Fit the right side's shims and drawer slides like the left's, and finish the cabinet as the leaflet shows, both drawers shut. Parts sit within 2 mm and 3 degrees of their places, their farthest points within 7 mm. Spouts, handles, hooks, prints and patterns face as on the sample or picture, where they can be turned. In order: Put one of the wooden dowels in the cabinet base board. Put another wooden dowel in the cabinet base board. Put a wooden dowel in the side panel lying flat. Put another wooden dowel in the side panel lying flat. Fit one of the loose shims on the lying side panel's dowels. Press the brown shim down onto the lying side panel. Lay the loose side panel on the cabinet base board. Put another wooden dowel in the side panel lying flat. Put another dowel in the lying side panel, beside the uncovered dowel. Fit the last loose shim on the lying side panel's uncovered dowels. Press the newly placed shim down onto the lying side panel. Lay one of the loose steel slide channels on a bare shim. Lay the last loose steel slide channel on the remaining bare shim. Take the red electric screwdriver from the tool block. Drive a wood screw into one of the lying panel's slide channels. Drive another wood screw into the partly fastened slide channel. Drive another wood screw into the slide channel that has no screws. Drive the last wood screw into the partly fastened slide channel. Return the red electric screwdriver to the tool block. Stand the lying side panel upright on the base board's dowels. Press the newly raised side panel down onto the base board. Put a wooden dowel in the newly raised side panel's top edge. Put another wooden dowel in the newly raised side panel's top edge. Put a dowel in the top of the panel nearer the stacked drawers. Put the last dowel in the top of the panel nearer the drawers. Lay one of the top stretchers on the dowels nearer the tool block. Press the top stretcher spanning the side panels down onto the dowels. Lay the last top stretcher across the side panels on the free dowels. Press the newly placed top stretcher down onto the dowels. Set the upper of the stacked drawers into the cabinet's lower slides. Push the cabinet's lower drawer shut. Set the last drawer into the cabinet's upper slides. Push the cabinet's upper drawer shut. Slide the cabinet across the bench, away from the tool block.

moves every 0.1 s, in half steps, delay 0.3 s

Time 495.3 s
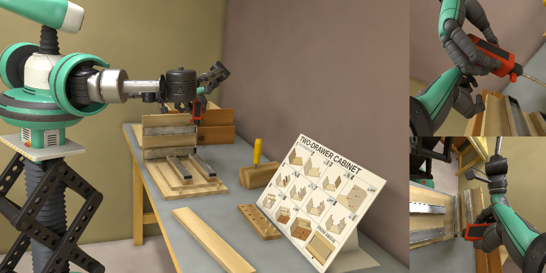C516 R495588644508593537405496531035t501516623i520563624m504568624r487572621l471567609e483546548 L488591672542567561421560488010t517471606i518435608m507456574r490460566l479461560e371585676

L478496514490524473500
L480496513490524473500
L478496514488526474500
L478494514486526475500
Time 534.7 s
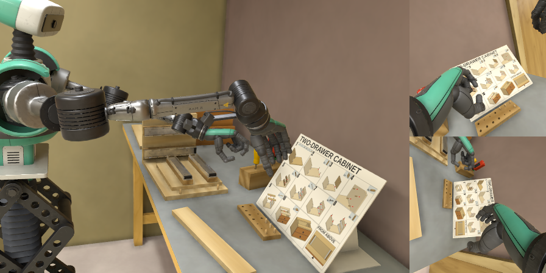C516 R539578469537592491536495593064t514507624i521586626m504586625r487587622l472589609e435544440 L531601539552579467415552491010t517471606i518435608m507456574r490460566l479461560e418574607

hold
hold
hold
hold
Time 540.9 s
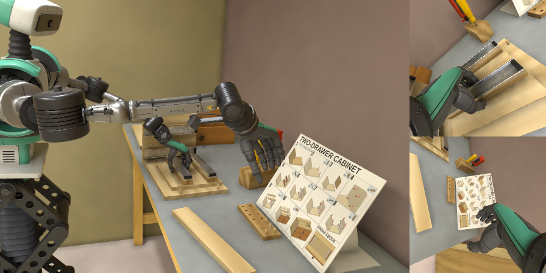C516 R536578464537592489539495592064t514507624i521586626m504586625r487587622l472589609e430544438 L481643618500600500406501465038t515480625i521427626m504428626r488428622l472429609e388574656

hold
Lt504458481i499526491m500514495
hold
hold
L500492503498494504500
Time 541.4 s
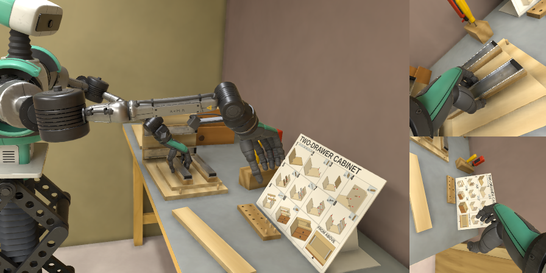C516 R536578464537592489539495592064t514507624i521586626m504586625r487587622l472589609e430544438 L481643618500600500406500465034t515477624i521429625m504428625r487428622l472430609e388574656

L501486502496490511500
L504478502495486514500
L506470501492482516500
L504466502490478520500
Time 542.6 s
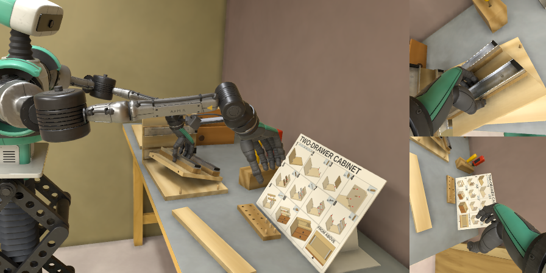C516 R536579464537592489539495592064t514507624i521586626m504586625r487587622l472589609e430544438 L482630617471592474430461440034t516477624i521429626m504429625r487429622l472431610e399569649

L504470495483476518500
L504472495483476518500
L502472493480478517500
L502474493479478516500t502458482i500527491m500514495
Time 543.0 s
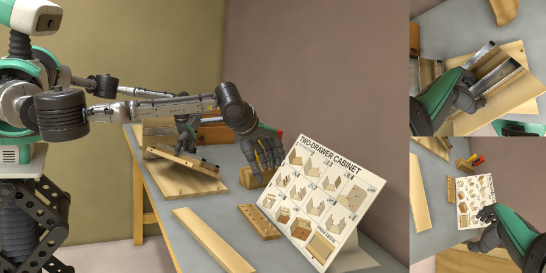C516 R536579464537592489539495592064t514507624i521586626m504586625r487587622l472589609e430544438 L482625615465583457447444436034t517477624i520429626m504429625r487429622l472432609e403568645

L501474492481476514500
L503470490481476514500
L502468489480478513500
L502466489478478511500e506492495
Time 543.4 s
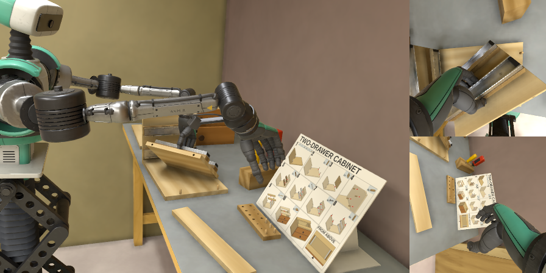C516 R536578464537592489539495592064t514507624i521586626m504586625r487587622l472589609e430544438 L483621613465573441462431438033t517477624i522428626m504428626r487429622l472432609e405568642

L502466489477478510500e503494500
L503464488477478510500t500460482i498529490m501515495r501507498e500494500
L502466486479478508500
L502464483478476507500
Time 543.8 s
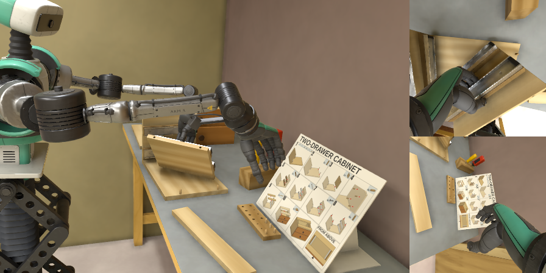C516 R536579464537592489539495592064t514507624i521586626m504586625r487587622l472589609e430544438 L484614610471556423480417447033t518476624i521427626m504428626r487429622l472432609e407567641

L501468484476476505500
L501468482475478504500t498461483m501516494l502503500
L501468482475478504500
L502468479475478504500
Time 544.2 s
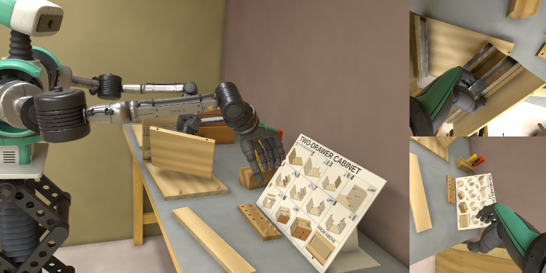C516 R536578464537592489539495592064t514507624i521586626m504586625r487587622l472589609e430544438 L485608606480543412491410458033t518475624i519427626m504428626r487429621l471432609e406568642

L502468479474476502500
L500470477474476502500
L499470476474478499500t497461483
L499472476476478498500
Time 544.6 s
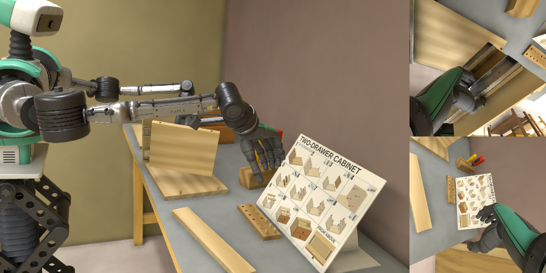C516 R536579464537592489539495592064t514507624i521586626m504586625r487587622l472589609e430544438 L487602601497523403499403477033t518475624i519427626m504428626r487429621l472432609e402572644

L502474476476480498500
L502478479479484498500
L500480483483488498500
L497486490492492499500t496461483
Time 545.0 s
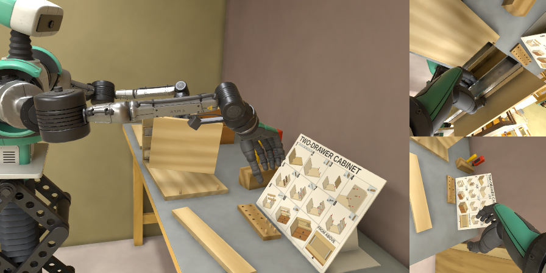C516 R536579464537592489539495592064t514507624i521586626m504586625r487587622l472589609e430544438 L488597596512506401501400494033t517475624i519427626m504428626r487429621l472432609e397577647

L498492497
hold
L499494498499500498500
L499494498
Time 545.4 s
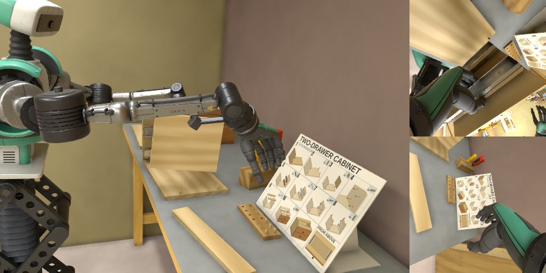C516 R536579464537592489539495592064t514507624i521586626m504586625r487587622l472589609e430544438 L488595594517501401500400500033t516475624i519427626m504428626r487429621l472432609e394580648

L497494500497500500500
hold
hold
hold
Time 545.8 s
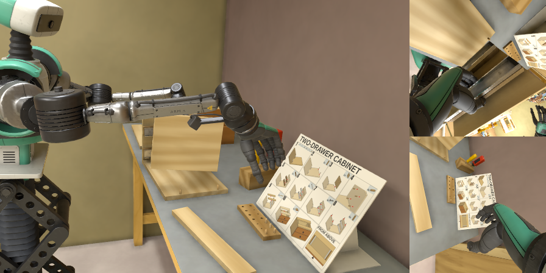C516 R536579464537592489539495592064t514507624i521586626m504586625r487587622l472589609e430544438 L488595595517500401500400500033t516475624i519427626m504428626r487428621l472432609e394580648

hold
Lt496461484l501503499
L496492498
hold
hold
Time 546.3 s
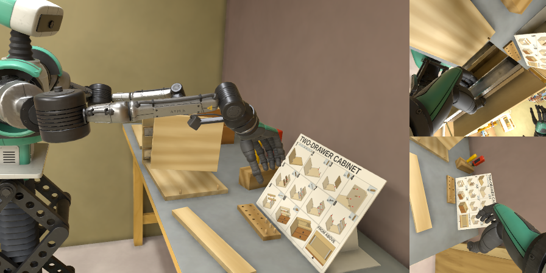C516 R536579464537592489539495592064t514507624i521586626m504586625r487587622l472589609e430544438 L488595595517499401500400501033t515476624i519427626m504428626r487428621l472431609e394580648

hold
Rl500501500
Rt509505501i500506499m500502501
Rt535522498i501519497m500516502r500506500l500502499
Rt553547484i504540486m500538497r499521498l497508497
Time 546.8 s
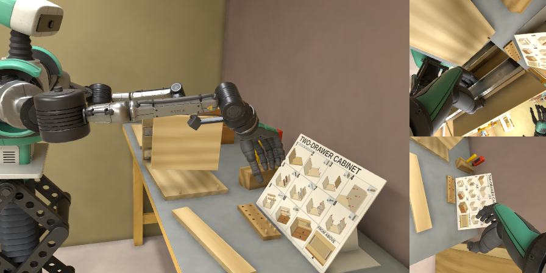C516 R536579464537592489539495592064t514507624i521586626m504586625r487587622l472589609e430544438 L488595594517499401500400501033t514476624i519428626m504428626r487428621l471431609e394580648

Rt545566466i505543478m500555482r497542488l492523487
Rt510572455i504534477m501542481r496545479l489529481
Rt488552465m501526482r497529483l491523482
Rt486524483r498514488l495514487
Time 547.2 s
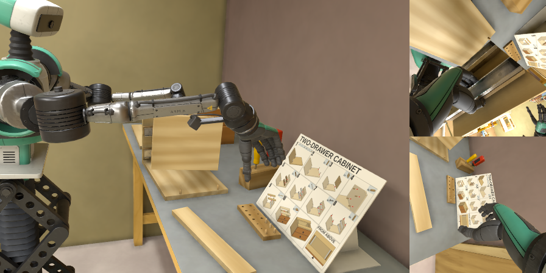C516 R536579464537592489539495592055t575564601i525631609m504636617r485621616l467603603e430544438 L488595594517499401500400501033t514476624i519428626m504428626r487428621l471431609e394580648

Rt491506498i498495505m500502498l498506494
Rt495492507i492471522m499470518r500488509l499501499 Li501529490r501507498l500503500
Rt491478512i491439529m499419514r503441520l503472515
Rt482464510i494424519m501405479r506406492l511433507
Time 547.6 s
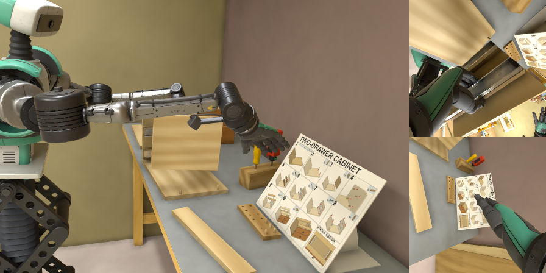C516 R536579464537592489539495592028t560601577i525638603m504649606r483642600l461620589e430544438 L488595594517499401500400501033t514476624i519428626m504428626r487428621l471431609e394580648

Rt471457499i498441505m503432452r506419459l515425475
Rt472465494r503461453l511453459
Rt482479493i501486497m501494483r501492474l506487468
Rt493493497i501492498m500498494r501499492l503499489
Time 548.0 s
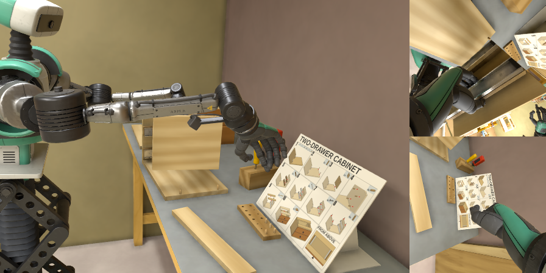C516 R536579464537592489539495592000t540567587i517563628m505549593r489548596l471552594e430544438 L488595594517499401500400501034t514476624i520428626m504428626r487428621l471430609e394580648

Rt497497498i500495499r500500494l501500495 L499494498
Rl501500496 L505498494499496498500
L518504487500490497500
L528508481502484496500
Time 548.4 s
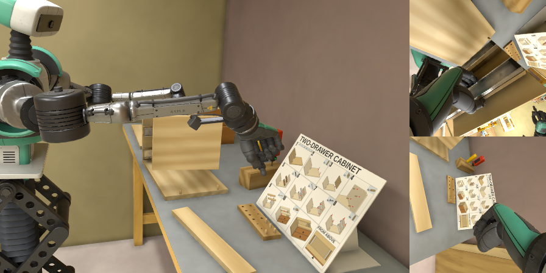C516 R536579464537592489539495592000t523546581i517549625m506543575r490540569l477539562e430544438 L488595594517499401500400501034t514476624i520428626m504428626r487428621l471430609e394580648

L536512478504480495500t499460483i500528491r501507499l501505500e505502494
L532516479502480496500e505504494
L522520483500486497500e502506493
L511520492500492497500
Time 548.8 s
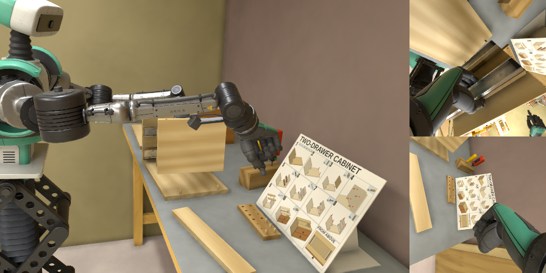C516 R536579464537592489539495592000t521545580i517548625m506543574r490540566l478539559e430544438 L494598591527500404498400499034t514476624i520428626m504428626r487428621l471430609e395581647

L502520499
L497512500
L497504500
hold
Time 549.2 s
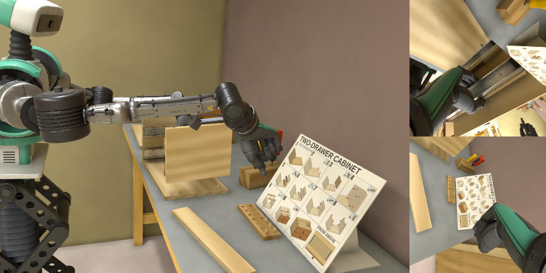C516 R536579464537592489539495592000t521545580i517548625m506543574r490540566l478539559e430544438 L498603589533501406497400498034t514476624i521428626m504428626r488427622l471430610e396582645

hold
hold
hold
hold
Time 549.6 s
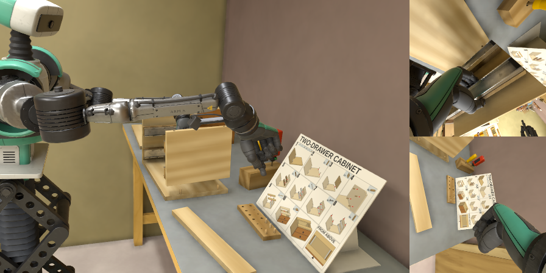C516 R536579464537592489539495592000t521545580i517548625m506543574r490540566l478539559e430544438 L498605589533501406497400498034t514476624i521428626m504428626r488428622l471430610e395583645

L497492500
R493498510
R487496532504502502500
R479492558507504502500 Lt500460483l502506499
R473490580508504504500
R469492596511504504500
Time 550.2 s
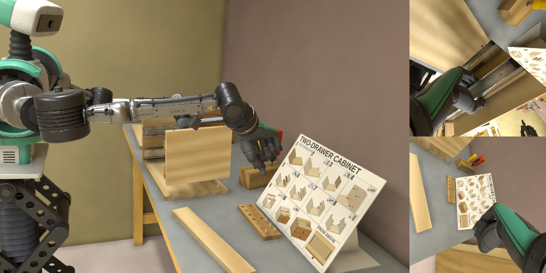C516 R535579465537593490539495592000t521545580i517548625m506543574r490540566l478539559e429544437 L498604589533501406497400498034t514476624i521428626m504428626r488427622l471430610e395583645

R467492602511506504500
R467492602512506506500e504490505
R467490602512506506500e507488510
R465492604512506503500e510488513 Lt500460483l501504499
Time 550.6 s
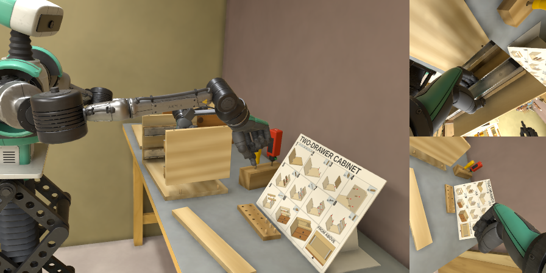C516 R531578483533594494542491590000t521545580i517548625m506543574r490540566l478539559e429544437 L498604589533501406497400498034t514476624i521428626m504428626r488428622l472431609e395583645

R464496602511506504500e512492513
R465490604512504506500e516490518
R466488605514504505500e518488521
R465494604512506503500e521488524
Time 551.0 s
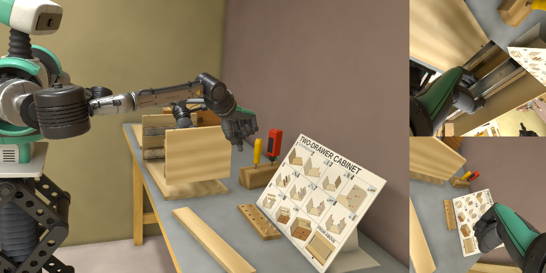C516 R524577504530595500547485587000t521545580i517548625m506543574r490540566l478539559e431542439 L498605589533501406497400498034t515476624i521428626m504428626r488428622l472431609e395583645

R464492602512506503500e526488531
R464490602512506506500e526484535
R465494604512506506500e528482541
R467492602512506503500
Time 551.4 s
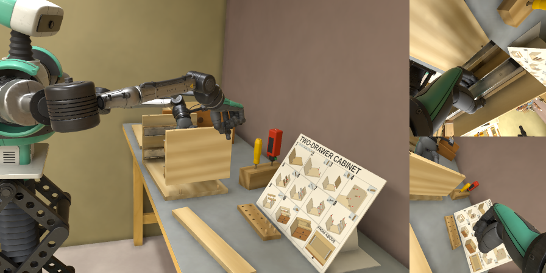C516 R518575526527596507551480584000t521545580i517548625m506543574r490540566l478539559e436539444 L498604589533501406497400498034t515476624i521428626m504428626r488428622l472431609e395583645

R465492604512506503500
R464492602512506503500
R464494602512504503500e526484555
R465494601512504503500
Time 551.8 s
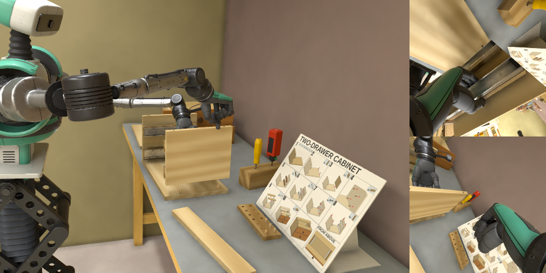C516 R511574551524596514556475579000t521545580i517548625m506543574r490540566l478539559e442536453 L498604589533501406497400498034t515476624i521428626m504428626r488428622l472431609e395583645

R464492599512506503500
R469496586511506504500
R475508561510504503500
R486512535e508502524 Lt501460483
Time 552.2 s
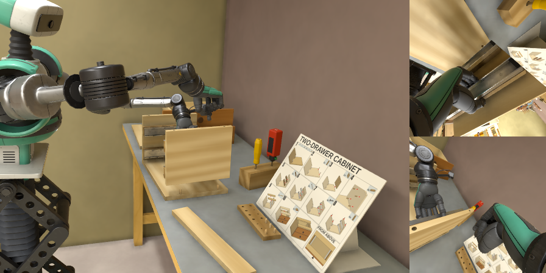C516 R505573569522595520559471575000t521545580i517548625m506543574r490540566l478539559e447533466 L498604589533501406497400498034t515476624i521428626m504428626r488428622l472431609e395583645

R492508513
hold
hold
hold
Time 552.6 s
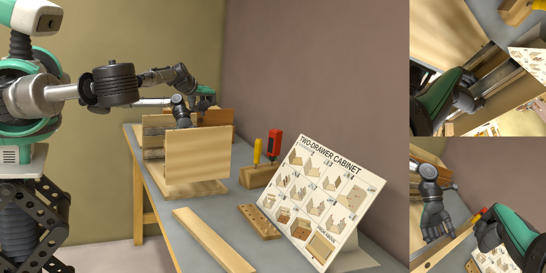C516 R502575581521595524561468572000t521545580i517548625m506543574r490540566l478539559e449533472 L498604590533501406497400498034t515476624i521428626m504428626r488428622l472431609e395583645

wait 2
R496496498
hold
R496496498
hold
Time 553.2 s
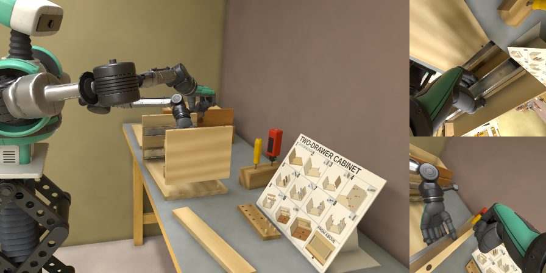C516 R502575581521595524561468572000t521545580i517548625m506543574r490540566l478539559e449533472 L498604589533501406497400498034t515476624i521428626m504428626r488428622l472431609e395583645

hold
L496506501
L496518501498500501500
L496522501
L497512500497502500500
L497504500
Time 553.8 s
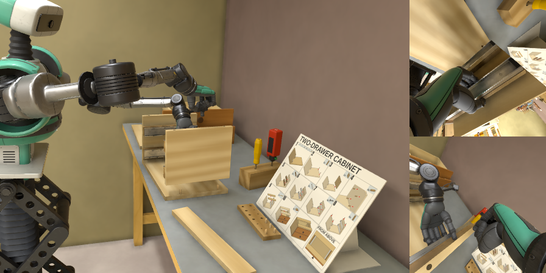C516 R502575581521595524561468572000t521545580i517548625m506543574r490540566l478539559e449533472 L498606590533501406497400498034t515476624i521428626m504428626r488428622l472431609e395584645

hold
hold
hold
hold
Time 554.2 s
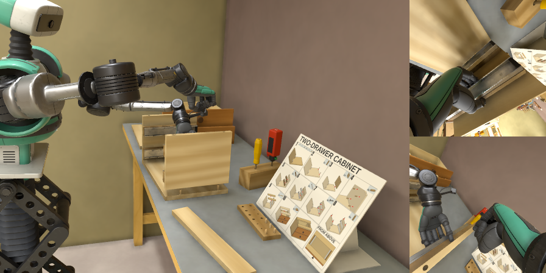C516 R502575581521595524561468572000t521545580i517548625m506543574r490540566l478539559e449533472 L498610590532500405497400499034t515476624i521428626m504428626r488428622l472431609e395585644

L497500500500498500500
L499506498
L497508500
L499504498
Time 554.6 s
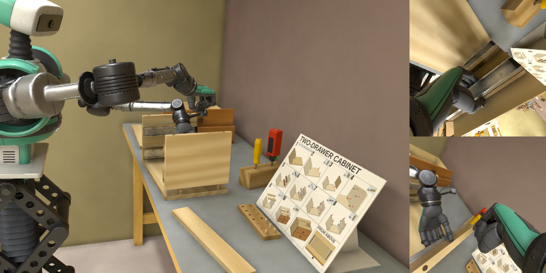C516 R502575581521595524561468572000t521545580i517548625m506543574r490540566l478539559e449533472 L498610590533500406497400499034t515476624i521428626m504428626r488428622l472431609e395585644

hold
hold
hold
hold
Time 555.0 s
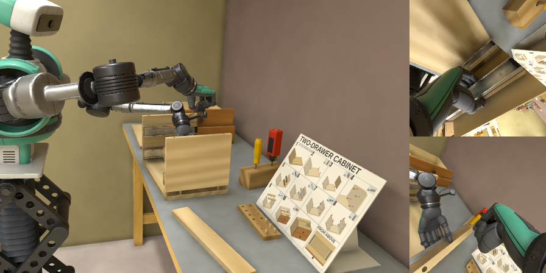C516 R502575581521595524561468572000t521545580i517548625m506543574r490540566l478539559e449533472 L498612590533500406497400499034t515476624i521428626m504428626r488428622l472431609e395586643

R497520500 L497496500
R497542500
R497554500
R497550500
R497542500e503516500
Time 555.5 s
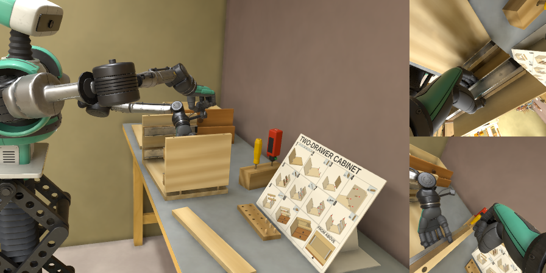C516 R502578581521595524561468572000t521545580i517548625m506543574r490540566l478539559e450535472 L498612590533500406497400499034t515476624i521428626m504428626r488428622l472431609e395586643

R499534498e504514505
R497524500e502510503
R497520500e502510503
R497508500
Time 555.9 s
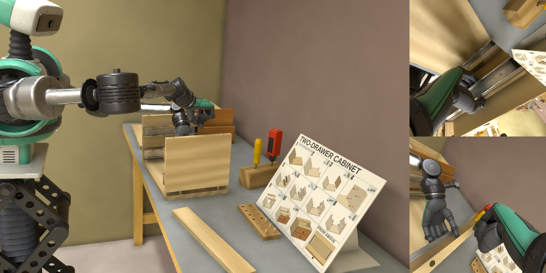C516 R502588581521595524561468572000t521545580i517548625m506543574r490540566l478539559e450539472 L498612590533500406497400499034t515476624i521428626m504428626r488428622l472431609e395585643

hold
hold
R497508500 L497496500
R497518500 L497498500
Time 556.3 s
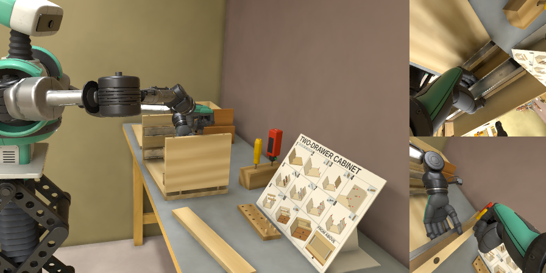C516 R502591581521595524561468572000t521545580i517548625m506543574r490540566l478539559e451541472 L498612590533500406497400499034t515476624i521428626m504428626r488428622l472431609e395586643

R497522500
R499524498 L499498498
hold
R499520498
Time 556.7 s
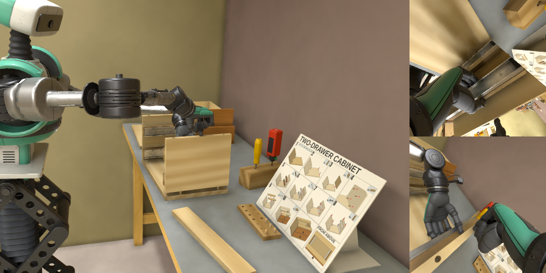C516 R502593581522594525561467572000t521545580i517548624m506543574r490540566l478539559e451542472 L498612590533500406497400499033t515476624i521428626m504428626r488428622l472431609e395586643

Lt501461484r500508498l500503500
hold
Ri500499500
R499526498 L498496497
R499532498 L498500497
L499500498
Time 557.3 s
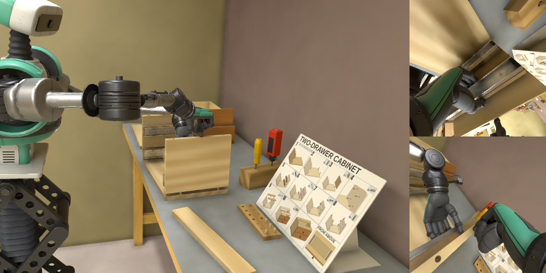C516 R502594581522594525561466572000t521545580i517548624m506543574r490540566l478539559e451543472 L498613590533500406497400499034t515476624i521428626m504428626r487428622l472431609e395586643

R496528498i500501500
hold
Ri500501500
Ri500501500
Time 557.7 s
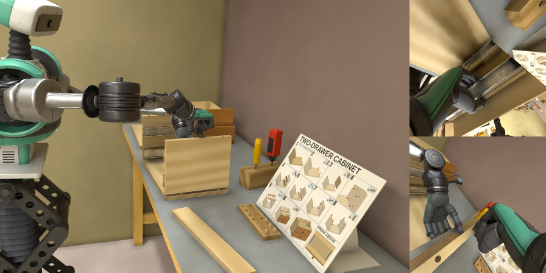C516 R502595581522594526561466572000t521544580i517547624m506543574r490540566l478539559e451544472 L498614590533500406497400499034t516476624i521428626m504428626r487428622l472431609e395586643

R497528500i500501500 L499498498
R497532500 L499500498
R497532500 L499500498
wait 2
R497530500 L499498498
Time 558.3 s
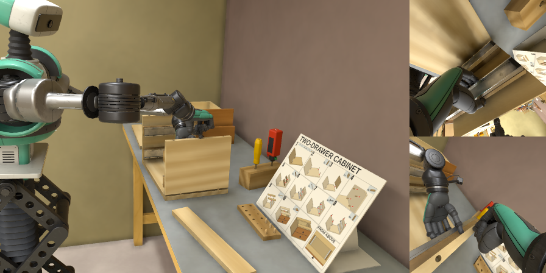C516 R502595581523594526561466572000t521544580i517547624m506543574r490540566l478539559e451544472 L498614590533500406497400499034t516476624i521428626m504428626r487428622l472431609e395587643

R497532500 L499500498
R497532500 L499500498
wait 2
R497532500i500502501 L499500498
hold
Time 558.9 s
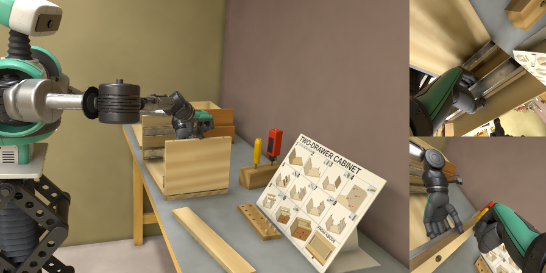C516 R502596581523594526561465572000t521544580i517547624m506543574r490540566l478539559e451545472 L498615590534500406497400499034t516476624i521428626m504428626r487428622l472431609e395587643

R497532500i500502501 L499500498
Ri500502501
R498532501
hold
R498528501
R498514501 L499494498
R498498501i499502500e500486503 L499490498
R497494502e500488503 L497488500
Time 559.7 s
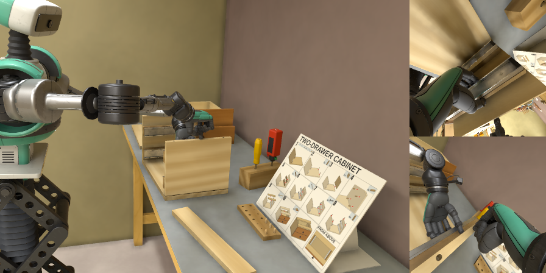C516 R502596581523594526561465571000t521544580i517548625m506543574r490540566l478539559e451545472 L498615590534500406497400499034t516477624i521428626m504428626r487428622l472431609e395587642

Re500490503
hold
R496496498i500502501
L497494500t499470490i499522494m501513496r500506499
